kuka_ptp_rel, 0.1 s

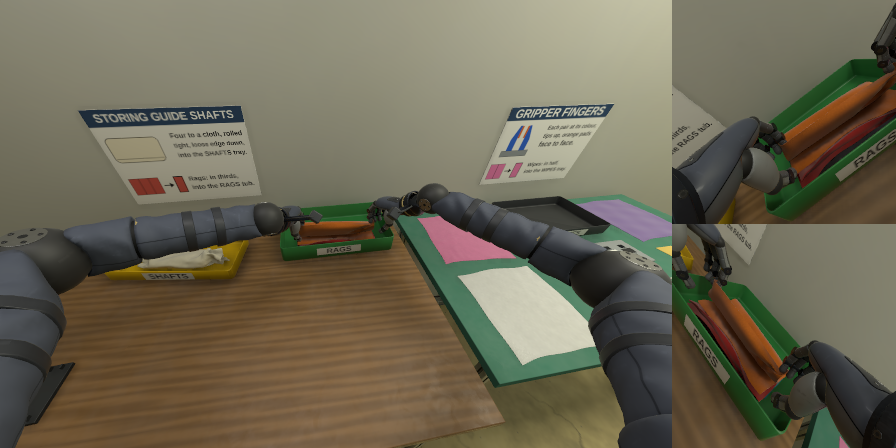R joints 78 42 -81 80 75 -40 10, 695 -168 931, 17 14 -98, 84 49 22, 30, tips 15 27 124, 21 74 124, 4 72 124, -13 67 121, -28 69 109. L joints 90 31 -101 92 40 -54 81, 672 81 931, 23 -12 -97, -97 5 -24, 30, tips 15 -28 125, 21 -74 124, 4 -72 124, -12 -67 122, -28 -69 109. Torso joints 654. Base. Head -3 38. Camera 137 -5 1379, 79 -4 -62, -5 -100 0

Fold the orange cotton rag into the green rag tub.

R: PTP_REL {A1 2.95, A2 1.17, A3 -1.86, A4 2.68, A5 -1.79, A6 -2.21, A7 5.88}
R: GRIP(37.3)
R: SET_thumb({thumb_x -0.1, thumb_y -1.1, thumb_z 0.0})
R: SET_index({index_x 0.1, index_y 1.5, index_z 1.0})
R: SET_ring({ring_x 0.0, ring_y 1.0, ring_z 0.0})
R: SET_little({little_x 0.0, little_y 1.1, little_z 0.0})
L: PTP_REL {A1 2.07, A2 0.42, A3 0.35, A4 1.23, A5 3.17, A6 -2.03, A7 -1.43}
L: GRIP(37.9)
L: SET_thumb({thumb_x -0.1, thumb_y 1.3, thumb_z 0.0})
L: SET_middle({middle_x 0.0, middle_y -1.2, middle_z 0.0})
L: SET_ring({ring_x 0.0, ring_y -1.1, ring_z 0.1})
